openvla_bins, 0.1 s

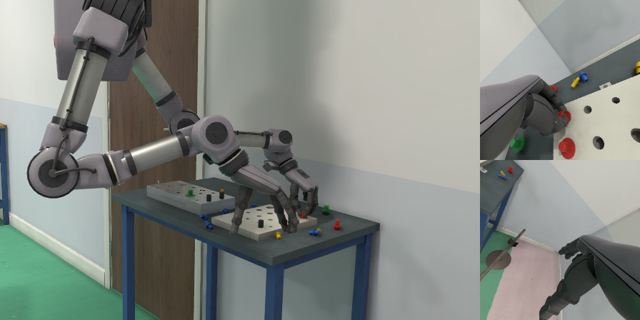R 44 142 1121, 2 100 0, 96 -1 29, 96, tips 15 -12 123, 26 105 124, 5 106 125, -16 106 122, -40 102 103. L 200 165 1705, 1 99 15, -84 -7 53, 3, tips 16 -36 124, 21 -56 125, 5 -53 125, -11 -40 63, -27 -37 57. Base. Camera 500, 3 -98 -18

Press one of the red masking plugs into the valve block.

128 128 128 128 128 128 255 128 128 128 128 128 128 128 128 128 128 128 128 128 128 128 125 118 128 128 124 127 0 128 128 128 128 128 128 128 128 128 128 128 127 128 128 127 128 128 128
